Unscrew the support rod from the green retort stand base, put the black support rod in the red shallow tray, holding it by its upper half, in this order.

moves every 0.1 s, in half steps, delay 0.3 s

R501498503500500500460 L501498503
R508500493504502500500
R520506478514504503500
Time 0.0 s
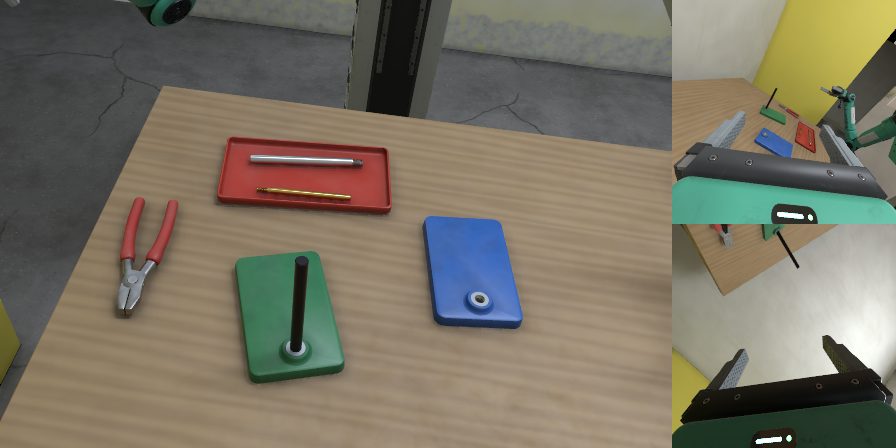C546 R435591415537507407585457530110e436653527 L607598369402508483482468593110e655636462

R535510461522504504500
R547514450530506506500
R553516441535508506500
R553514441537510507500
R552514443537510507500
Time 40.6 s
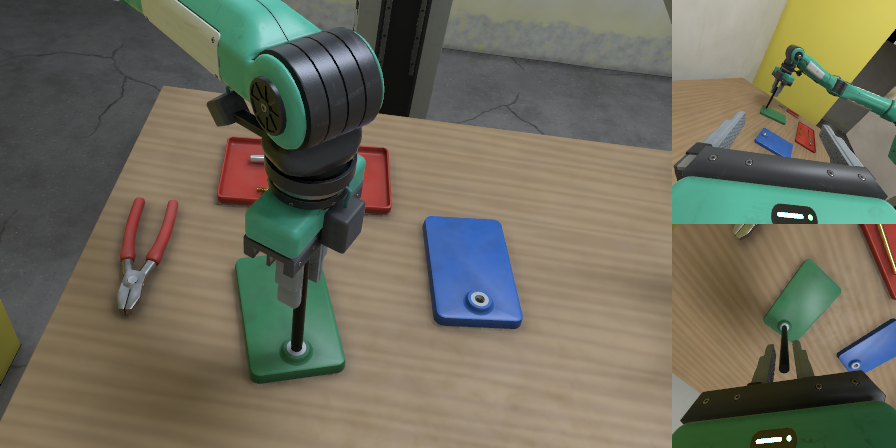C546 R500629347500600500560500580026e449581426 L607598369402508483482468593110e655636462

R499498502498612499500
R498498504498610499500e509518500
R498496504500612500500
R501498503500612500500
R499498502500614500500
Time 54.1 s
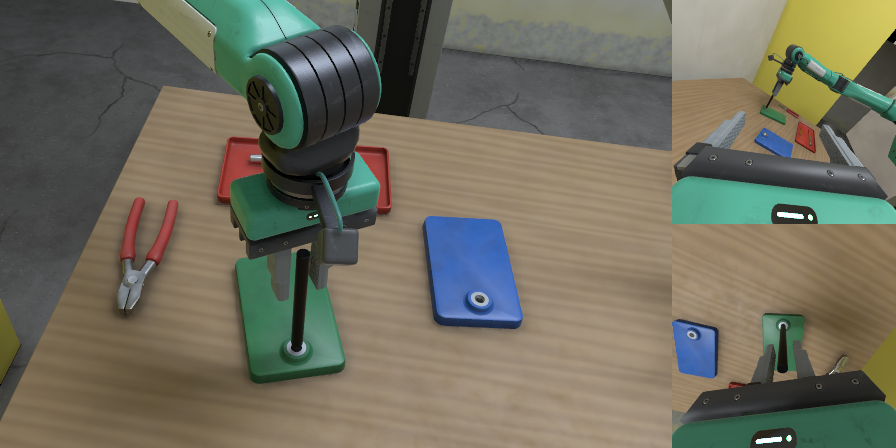C546 R499629347500600501409501459027e448575425 L607598369402508483482468593110e655636462

R499498502500588500500
R499498502500608500500
R499498502500610500500
R499498502498612499500
R498498504498612499500e507516499
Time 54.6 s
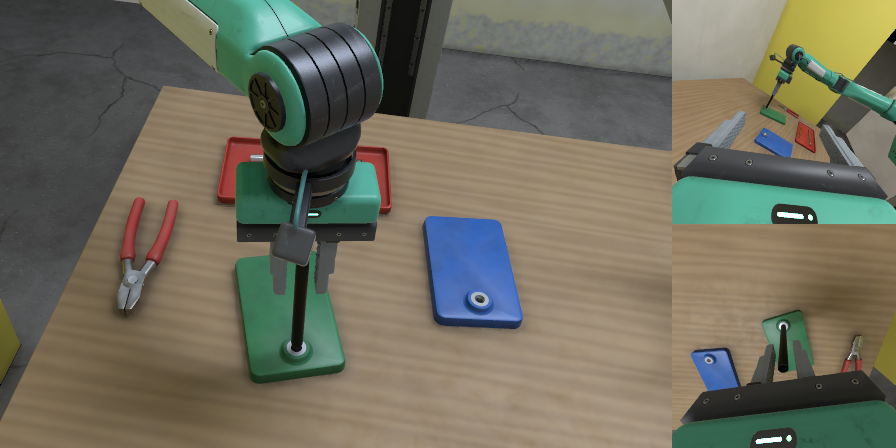C546 R500628347500600500400500502027e448575425 L607598369402508483482468593110e655636462

R498498504500612500500
R500498504500612500500
R499498502498612499500
R499498502498612499500
R499498502498612499500
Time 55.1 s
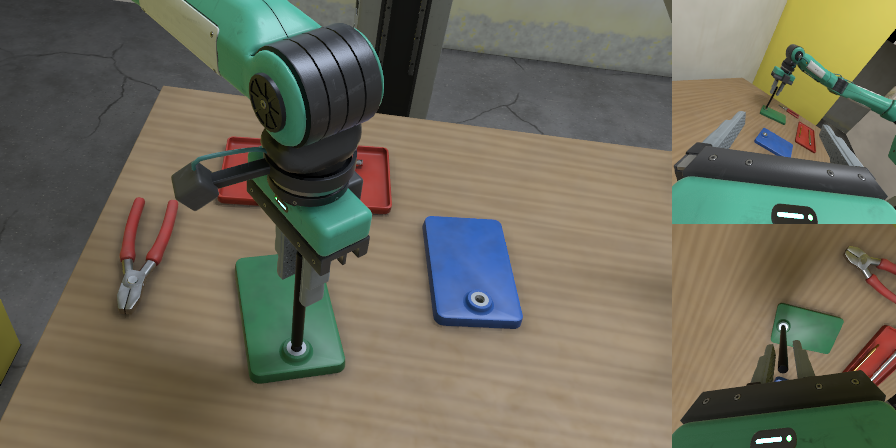C546 R500628347500600500451499587027e448578426 L607598369402508483482468593110e655636462

R499498502498612499500
R498498504500612500500
R498498504500610500500
R501498503498612499500
R501498503498612499500
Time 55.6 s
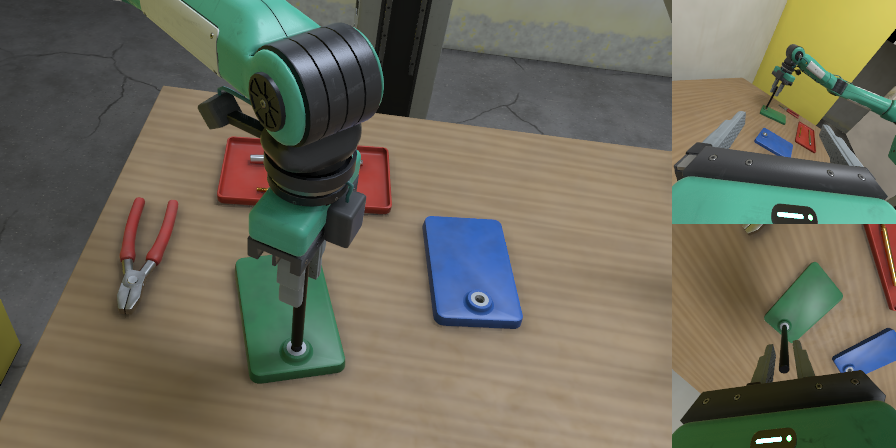C546 R500628347500600500552500586027e449580426 L607598369402508483482468593110e655636462

R499498502500612500500
R499498502500612500500
R499498502498612499500e513518497
R499498502498610499500
R498498504500610500500
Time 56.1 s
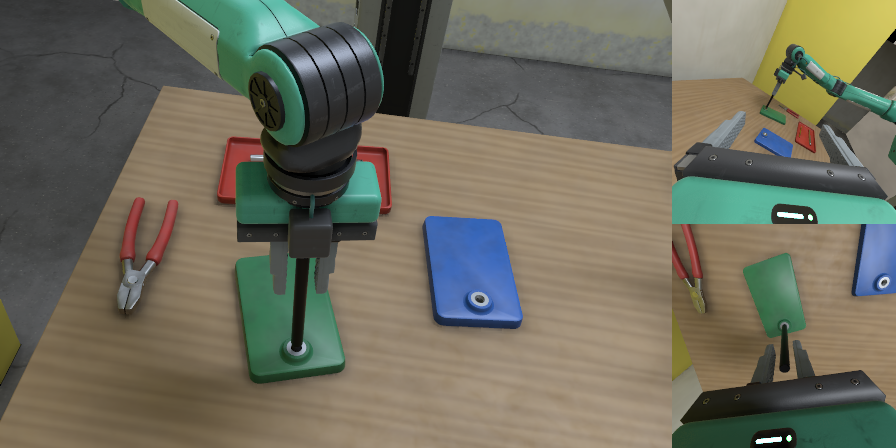C546 R500628347500600500600500498027e449582426 L607598369402508483482468593110e655636462

R498498504500612500500
R499498502500612500500
R499498502500610500500
R499498502498612499500
R498498504498614499500
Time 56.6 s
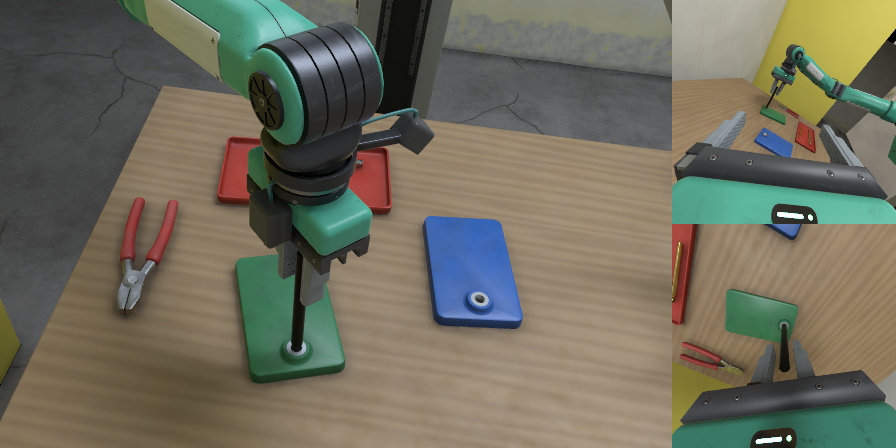C546 R500628347500600500549500413027e450585426 L607598369402508483482468593110e655636462

R498498504500612500500
R499496502500604500500
R499498502500566500500
hold
hold
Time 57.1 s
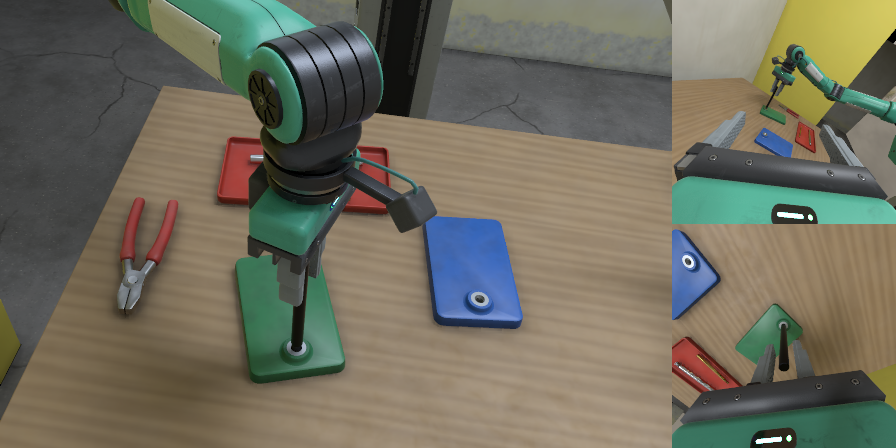C546 R499628347500600500449500414027e452589426 L607598369402508483482468593110e655636462

hold
R501498503500500500474
hold
hold
hold
R498498504500474500500
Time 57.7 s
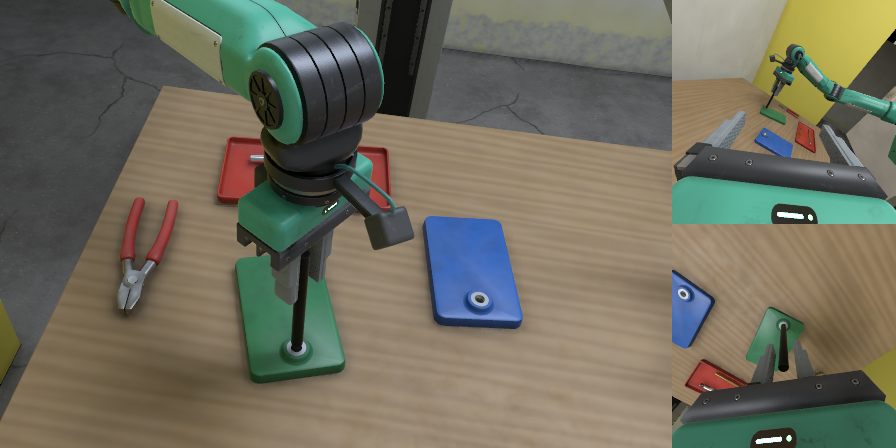C546 R500628347500600500434500425021e453589426 L607598369402508483482468593110e655636462

R498498504500430500500
R498498504500400500500
R498498504500390500500
R498498504500388500500
R498498504500388500500
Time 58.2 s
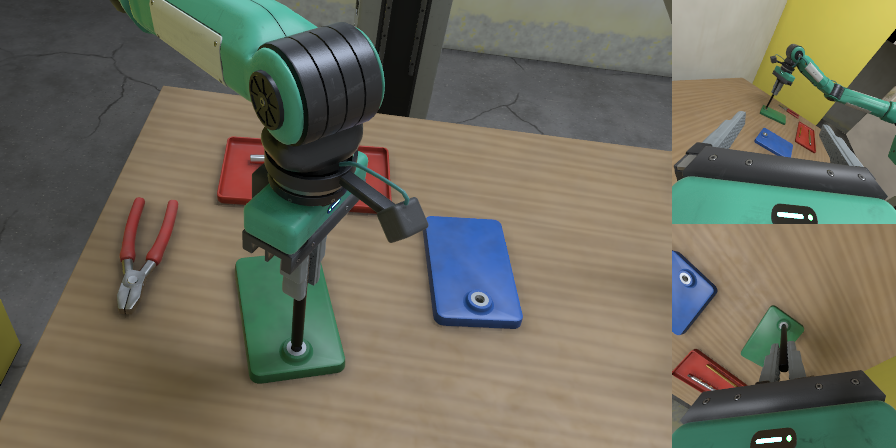C546 R500628347500600500463500407012e452588426 L607598369402508483482468593110e655636462

R498498504500390500500
R498498504500388500500
R498498504500388500500e503496499
R498498504500386500500
R498498504500388500500
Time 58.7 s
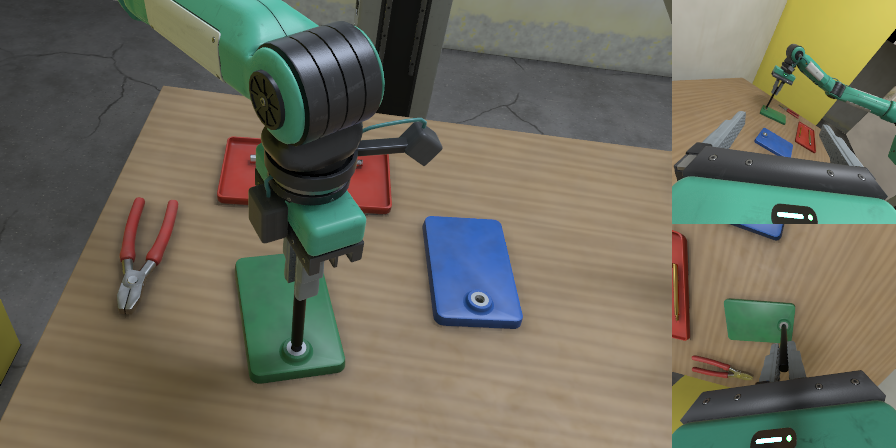C546 R500628347500600500553500415012e450585426 L607598369402508483482468593110e655636462

R498500504500390500500
R498500504499390502500
R498500504499388502500
R496500503501386503500
R496500503501386503500
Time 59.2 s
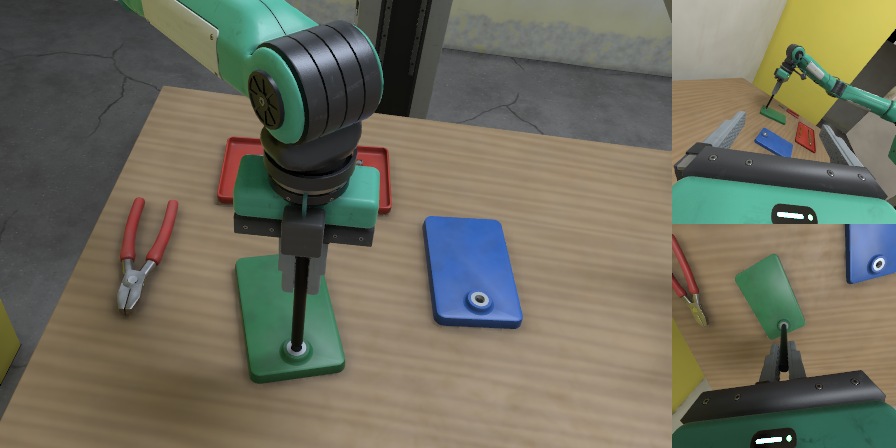C546 R500628347501600500600499503012e449582426 L607598369402508483482468593110e655636462

R496500503499388502500
R496500503499390502500
R496500503499390502500
R496500503499388502500
R496500503499386502500
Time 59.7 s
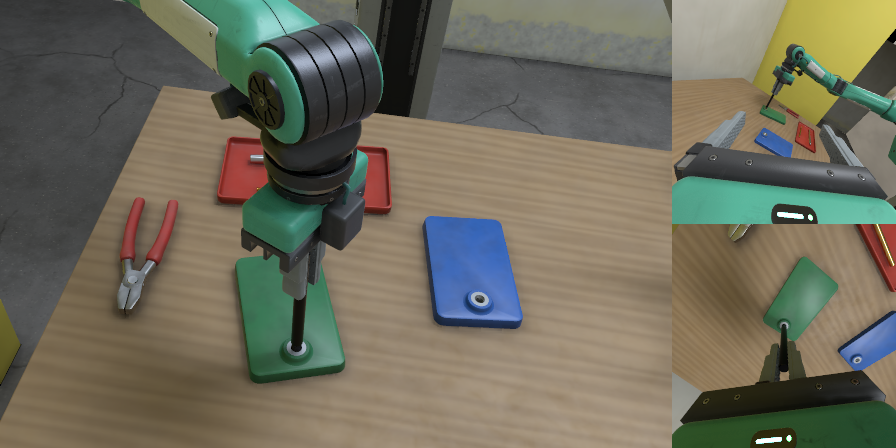C546 R500628347501600500547500588012e448579426 L607598369402508483482468593110e655636462

R496500503499390502500
R496500503499390502500
R496500503499388502500
R496500503499388502500
R496500503499388502500
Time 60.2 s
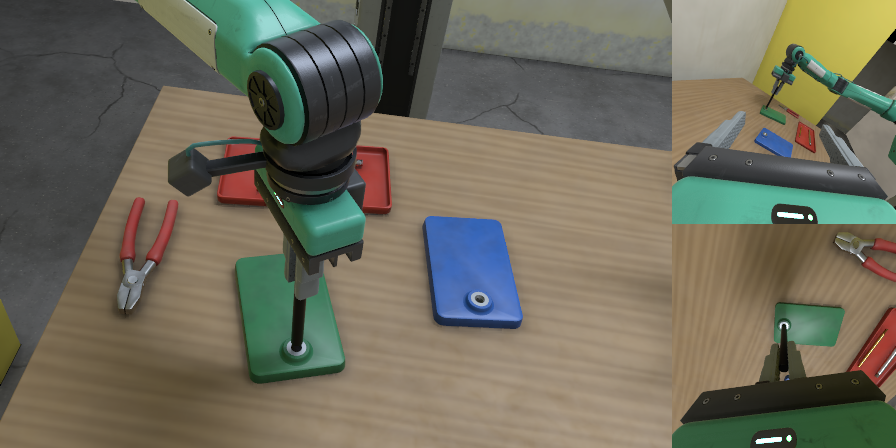C546 R500628347501600500447500585012e448577426 L607598369402508483482468593110e655636462

R496502503499388502500
R496502503499388502500
R496502503499414502500
R496502503499458502500
hold
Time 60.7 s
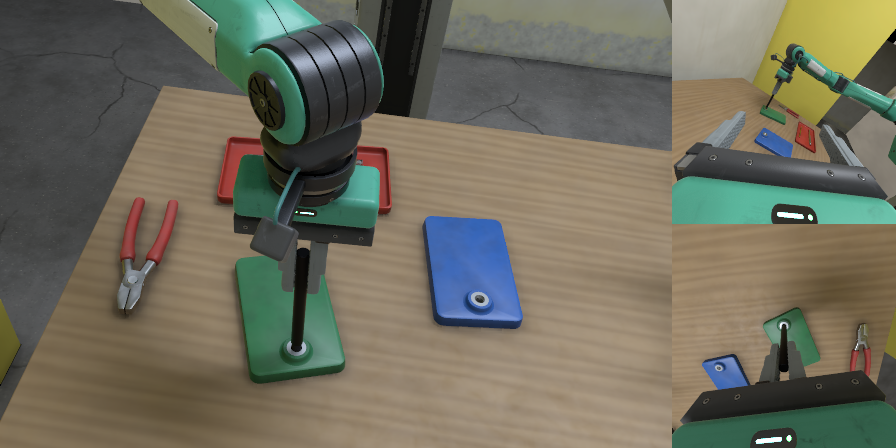C546 R500628347501600501400501497012e448575425 L607598369402508483482468593110e655636462

hold
R496502503500502500514
hold
hold
hold
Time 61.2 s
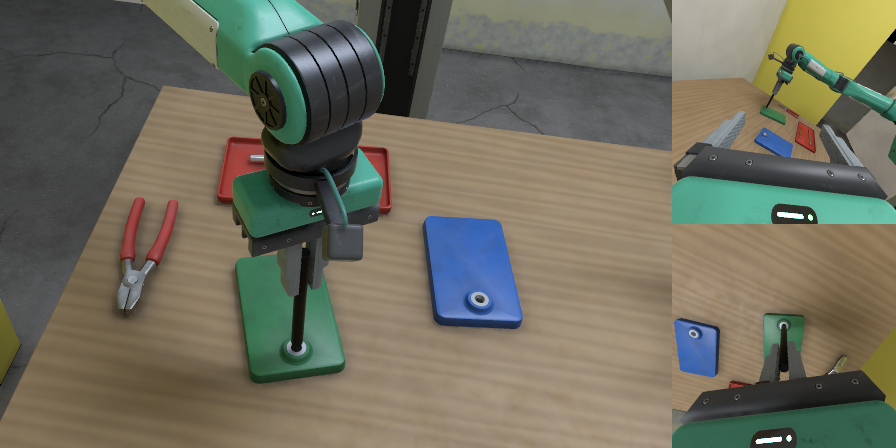C546 R500628347500600500409500458012e448574425 L607598369402508483482468593110e655636462

R501496503497508501500
R501496503497544501500e508510497
R499496502500582500500
R499498502501602498500
R499500502498606499500
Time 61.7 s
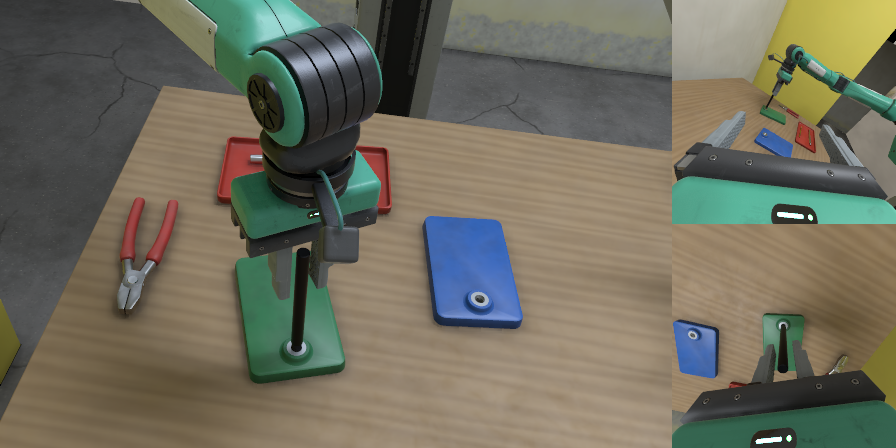C546 R500628347500600500408500461026e448575425 L607598369402508483482468593110e655636462

R498498504498604499500
R498498504500604500500
R498498504500606500500
R499498502500604500500
R499498502498602499500
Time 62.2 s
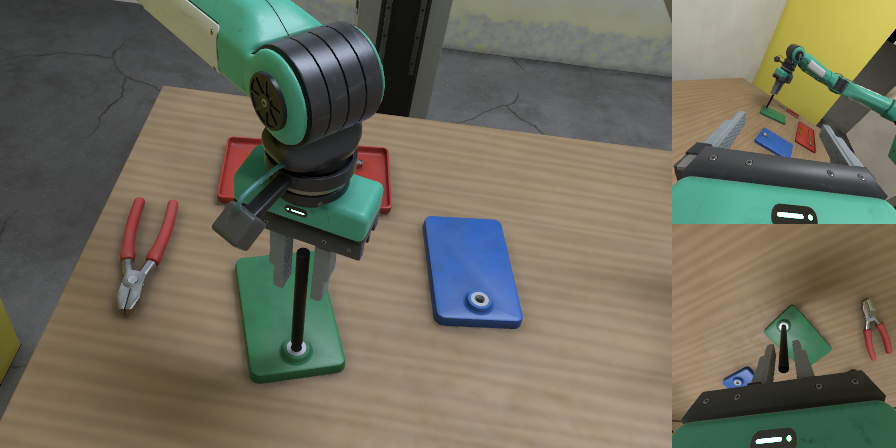C546 R500628347500600500411500546026e448577426 L607598369402508483482468593110e655636462

R499498502498604499500
R499498502498606499500
R499498502500604500500
R500498504500604500500
R500498504498604499500
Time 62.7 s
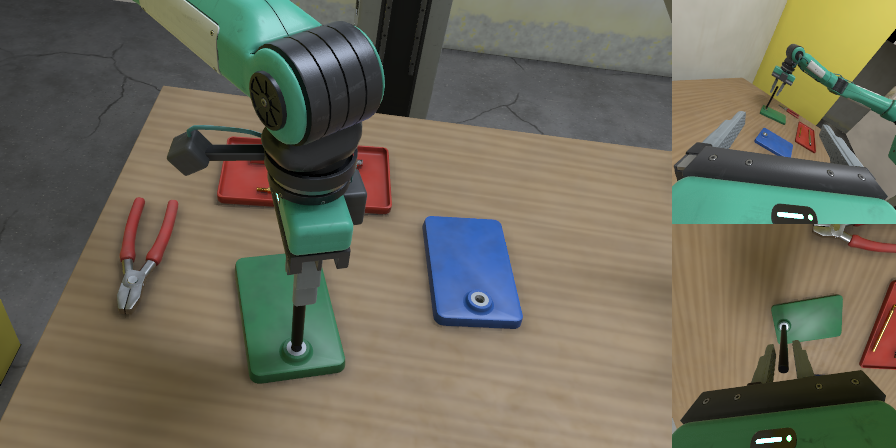C546 R500628347500600500489500599026e448578426 L607598369402508483482468593110e655636462

R498498504498604499500e507516499
R497498501500604500500
R499498502500606500500
R501498503498604499500
R499498502498604499500
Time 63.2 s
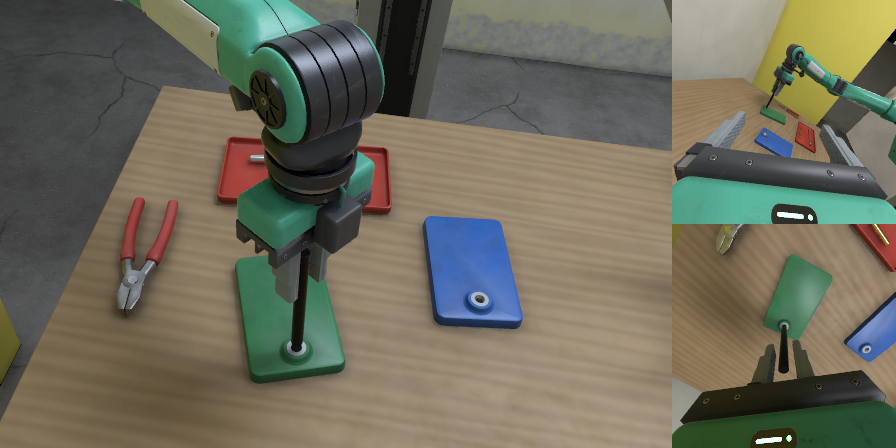C546 R500628347500600500576500565026e449580426 L607598369402508483482468593110e655636462

R499498502500606500500
R499496502500604500500
R499498502500604500500
R498498504498606499500
R500498504498606499500
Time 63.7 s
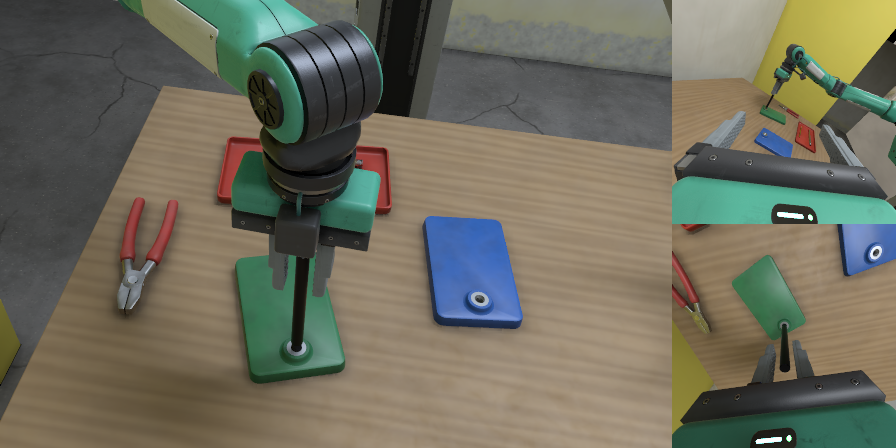C546 R500628347500600500596500473026e450583426 L607598369402508483482468593110e655636462

R498498504500604500500
R499498502500604500500e517516497
R499498502500606500500
R499498502500604500500
R499498502500604500500
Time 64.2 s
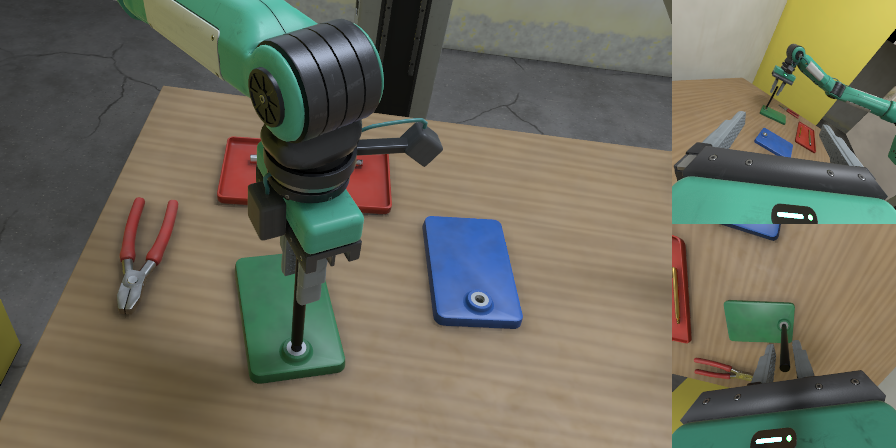C546 R500628347500600500532500405026e450585426 L607598369402508483482468593110e655636462

R499498502498598499500
R499498502498560499500
R498498504500522500500
hold
hold
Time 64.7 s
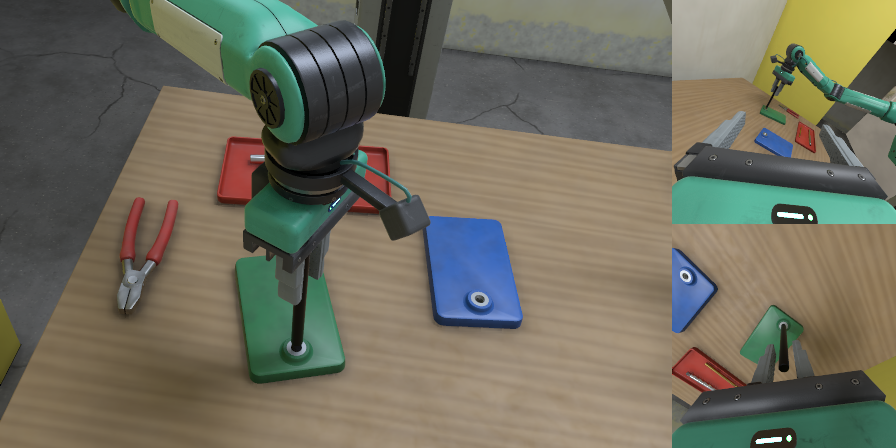C546 R500628347500600500440500420026e452589426 L607598369402508483482468593110e655636462

R499498502500500500474
hold
hold
hold
R498498504498492499500
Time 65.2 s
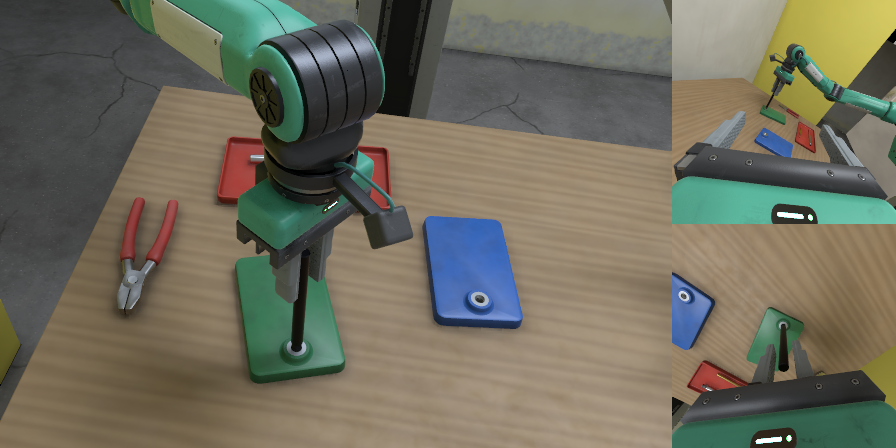C546 R500628347500600500432500426016e453589426 L607598369402508483482468593110e655636462

R498498504500456500500
R498498504500418500500
R498498504500400500500
R499498502499396502500
R498498504499394502500
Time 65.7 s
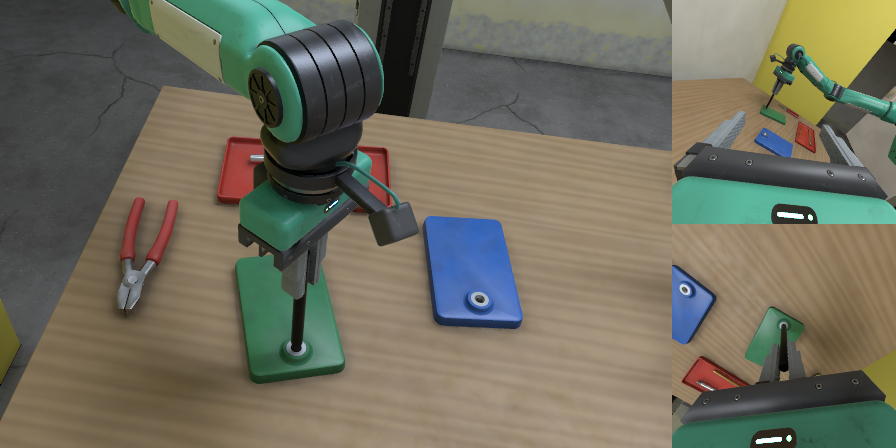C546 R500628347500600500443500418012e452589426 L607598369402508483482468593110e655636462

R498498504500396500500
R498498504499396502500
R498498504499396502500
R498498504500394500500
R498498504499396502500
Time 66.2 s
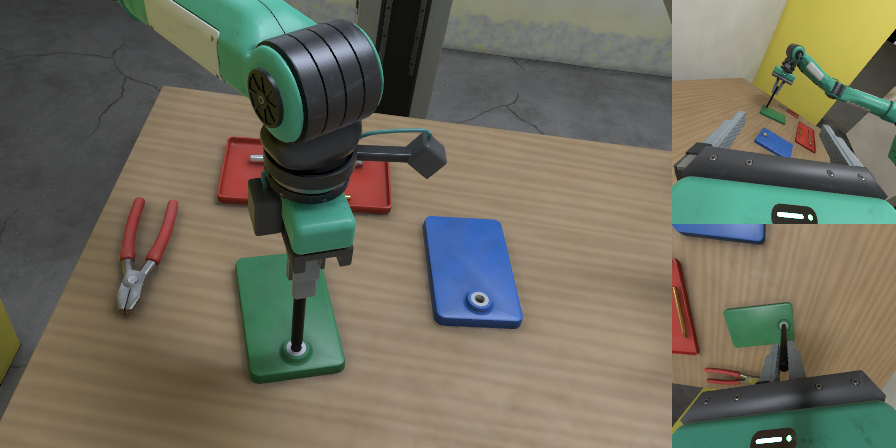C546 R500628347501600500535500406012e450585426 L607598369402508483482468593110e655636462

R498498504499396502500
R498498504499396502500
R498498504499394502500
R498496504499394502500
R498496504499394502500
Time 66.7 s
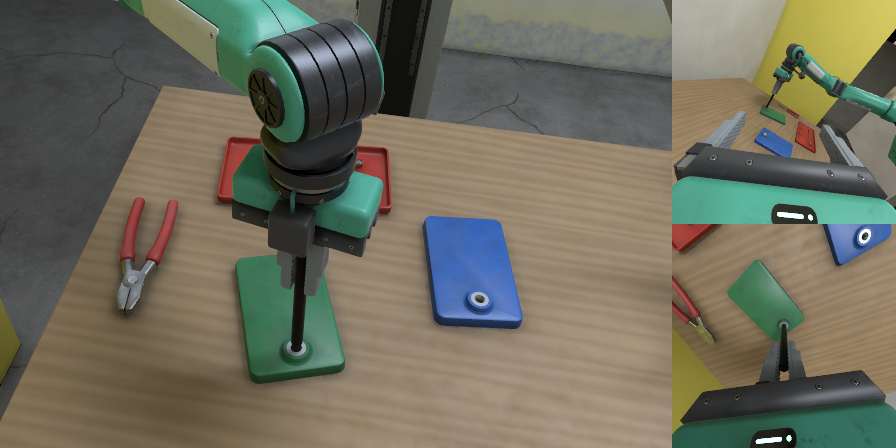C546 R500627347501600500597500476012e449582426 L607598369402508483482468593110e655636462

R498496504499394502500e505498498
R498496504499396502500
R498496504499396502500
R498496504499396502500
R498496504499394502500
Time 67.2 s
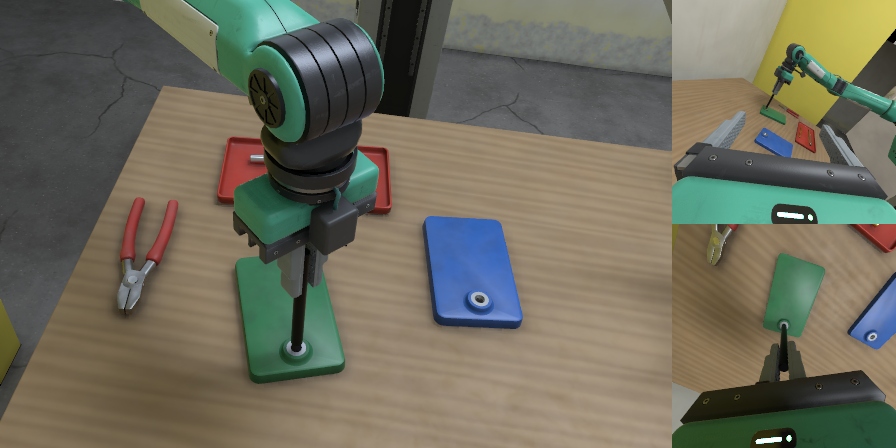C546 R500627347500600500573500569012e449580426 L607598369402508483482468593110e655636462

R496496503499394502500
R496496503499394502500
R496496503499396502500
R496496503499404502500
R496496503499438502500
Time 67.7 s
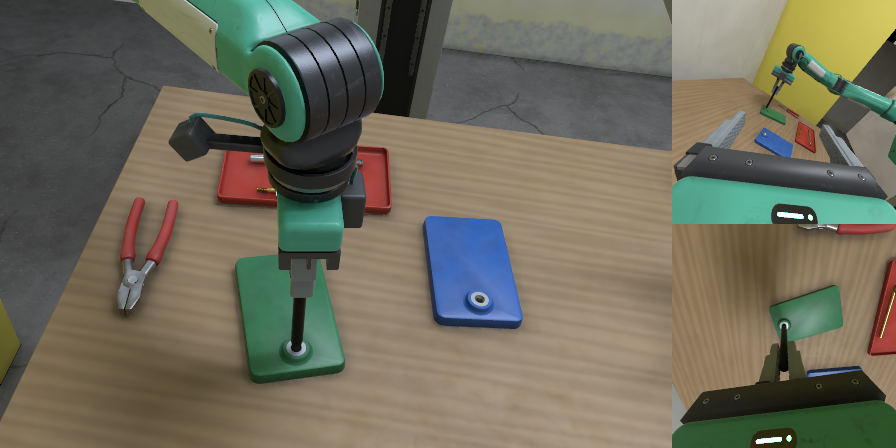C546 R500627347501600500484500599012e448578426 L607598369402508483482468593110e655636462

R496496503499478502500
hold
hold
R498496504499500502540
R498496504499500502540
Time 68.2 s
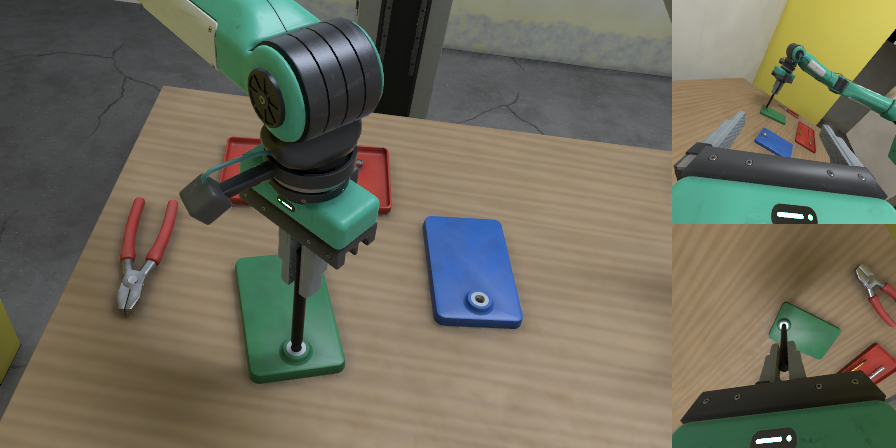C546 R500627347501600500426500568012e448576425 L607598369402508483482468593110e655636462

R498496504500500500540
R499498502500500500527
hold
R499498502
R498498504496502503500
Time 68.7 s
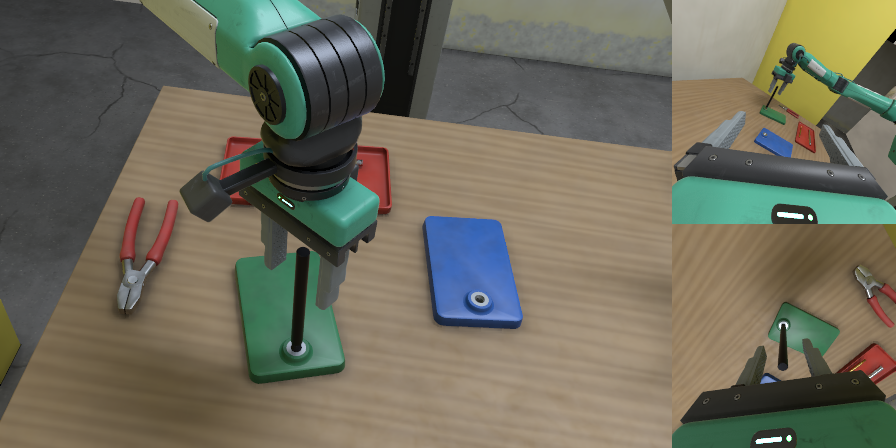C546 R500627347500600500426500568062e448576426 L607598369402508483482468593110e655636462

R498500504491502509500
R499502502485504517500
R497500501478504523500
R497500501474506525500
R499500502473506527500
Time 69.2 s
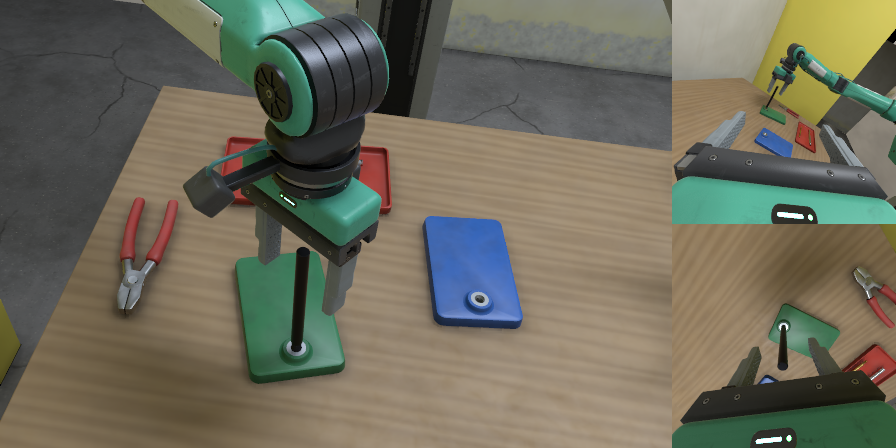C546 R500627347497600497427500568070e447576426 L607598369402508483482468593110e655636462

R499502502475506528500
R499502502475506528500
R499502502475506528500
R497500501473504527500
R497500501473504527500
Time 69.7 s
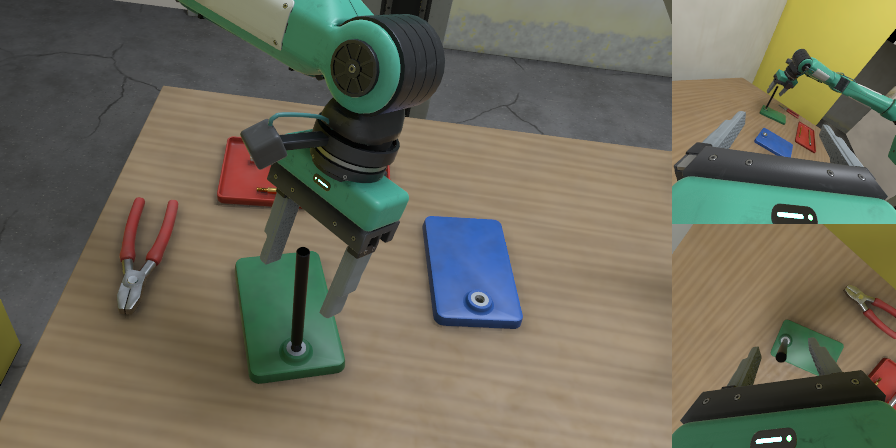C546 R499628347473593477431498572070e447574426 L607598369402508483482468593110e655636462

R497500501475506528500
R499500502476506526500e529512492
R499500502476506526500e534506490
R498502504478504523500e529492492
R499498502484502514500
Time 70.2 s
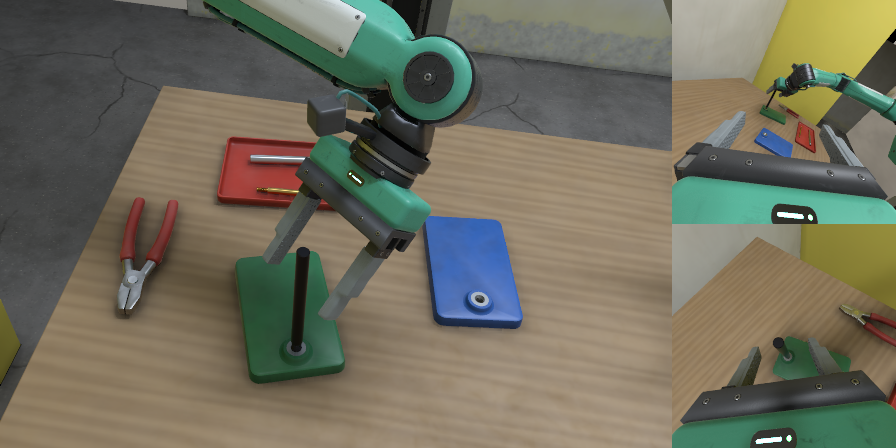C546 R499629347449575458435498576070e452573424 L607598369402508483482468593110e655636462

R498498504492502507500e519492494
hold
R497498501499500502500
hold
hold
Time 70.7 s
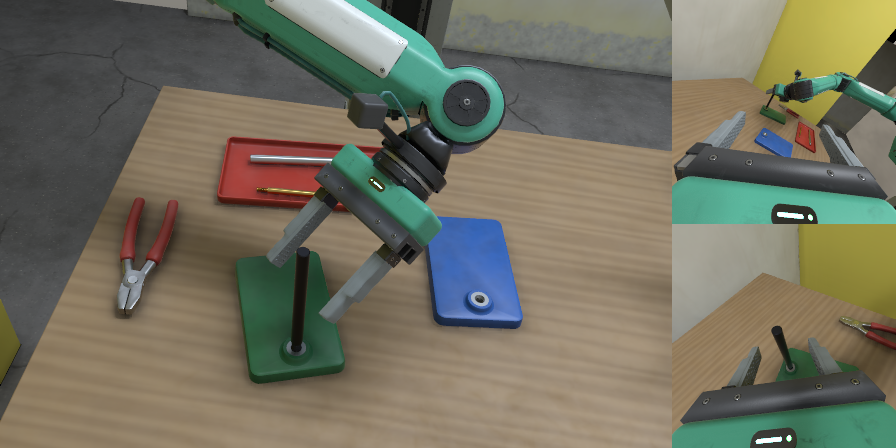C546 R499629347436558449438500579070e458571422 L607598369402508483482468593110e655636462

R499498502500500500460
R500498500500500500460
R499498502500500500460
R499498502501498498460
R499498502501484498476
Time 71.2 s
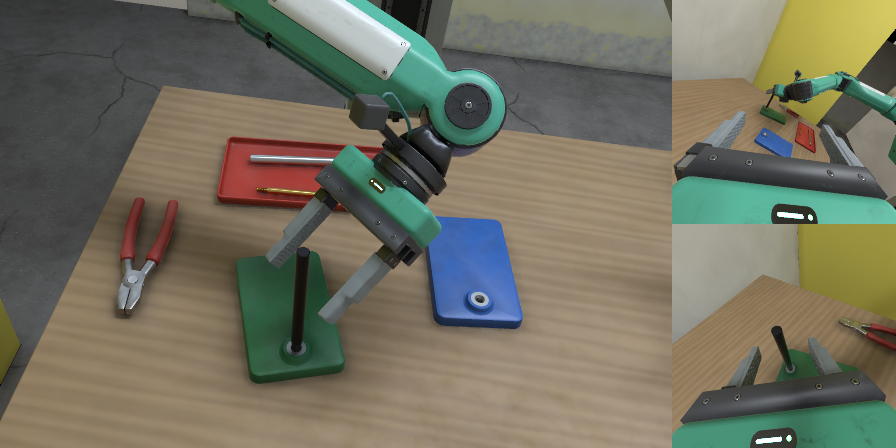C546 R499629346436557449438500578065e458571422 L607598369402508483482468593110e655636462

R499498502500468500500
R497498501500462500500
R499498502500462500500
R499498502500462500500
R499498502502462501500
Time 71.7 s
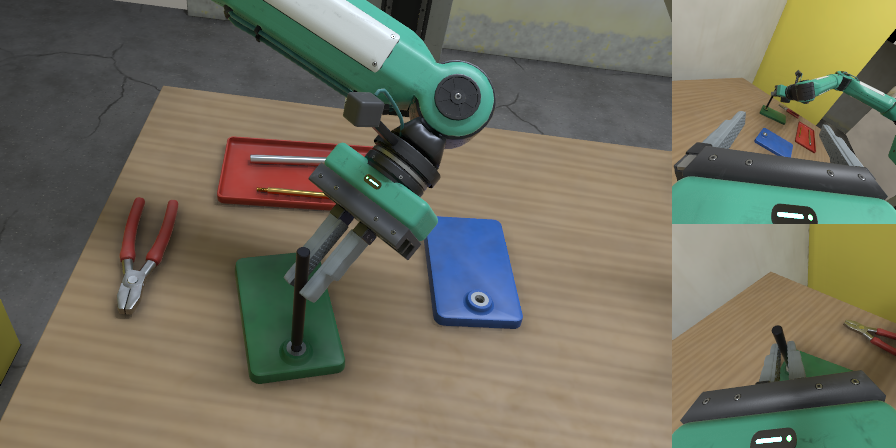C546 R499629346442557442429500571011e453570423 L607598369402508483482468593110e655636462

R499498502500460500500
R499498502500460500500
R498498504500460500500
R501498503500462500500
R501498503501462498500
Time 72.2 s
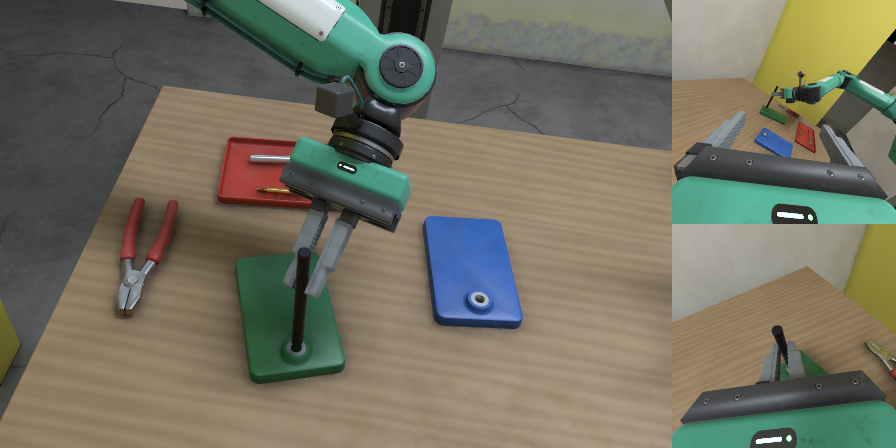C546 R500629346467557425409500541011e440566428 L607598369402508483482468593110e655635462

R499498502501460498500
R500498504500460500500
R500498504500462500500
R501496503500462500500
R501492503502460501500
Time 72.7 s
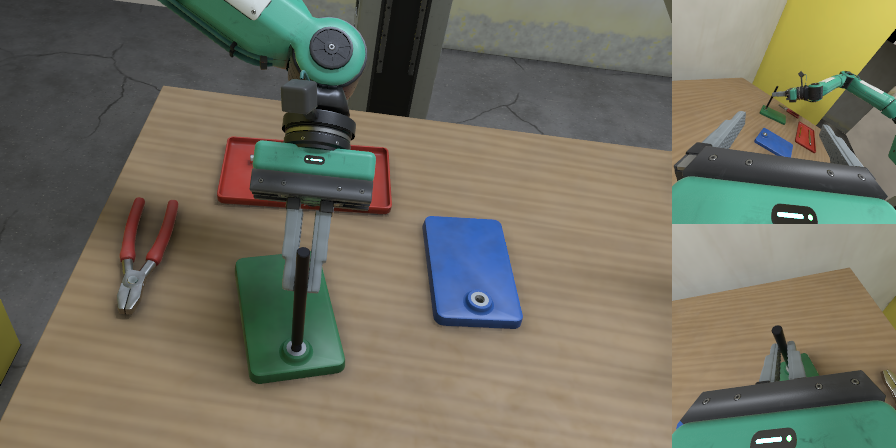C546 R500629346496557418400501505011e427564436 L607598369402508483482468593110e655636462

R501488503500460500500
R500488504500464500500
R498490504500478500500
hold
hold
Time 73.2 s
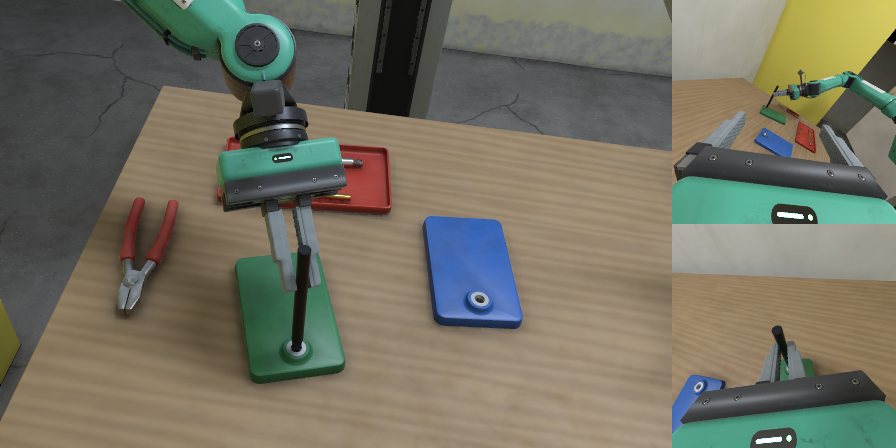C546 R500628346526557422405500468011e418560443 L607598369402508483482468593110e655635462

hold
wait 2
R501498503
hold
hold
R501498503
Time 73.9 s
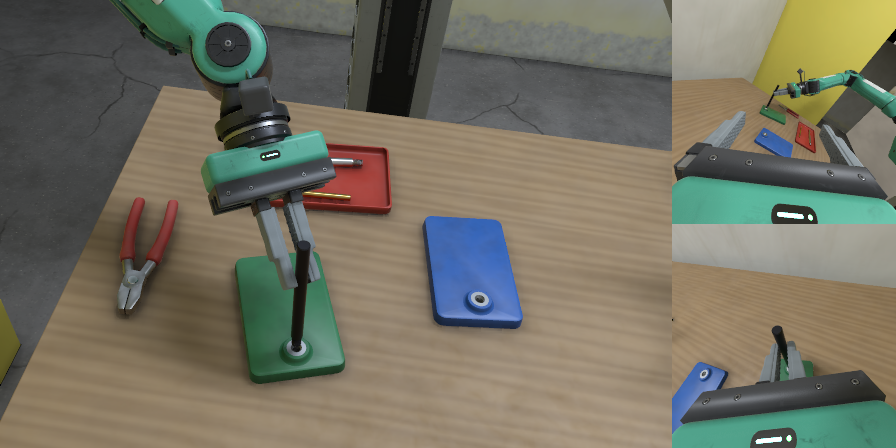C546 R500627346533557425409500459011e417557444 L607598369402508483482468593110e655635462

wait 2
R499480502504506495500
R497464505511512492500
R497468519517518488500
R496488531522522486500e504472502
R493502537523524485500e501484503
R494508539523524485500e498492504
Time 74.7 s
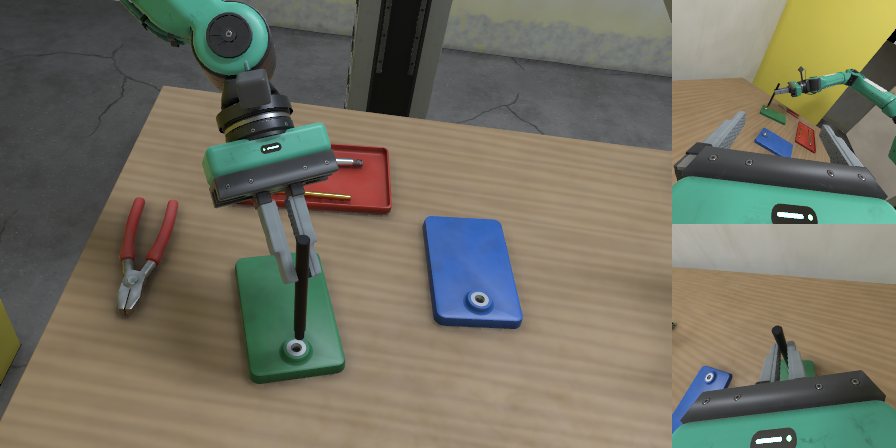C546 R500623347531560427407506465011e417553444 L607598369402508483482468593110e655635462

R494512544523524485500
R496512545523524485500
R494512544523524485500
R495512542523524485500
R495512542523526485500
